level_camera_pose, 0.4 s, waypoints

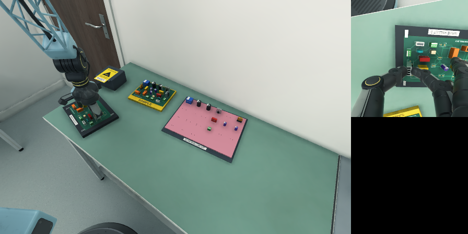R -365 608 554, -3 100 3, -67 -4 74, 6, tips 0 -16 175, 30 99 175, 0 13 178, -30 99 175. Camera 674, 1 75 66, 100 -1 0
R409652388497600503433496574006t500500500i500500500m500500500r500500500

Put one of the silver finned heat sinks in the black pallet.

R409653389496600503433495574000t500508497m500488495
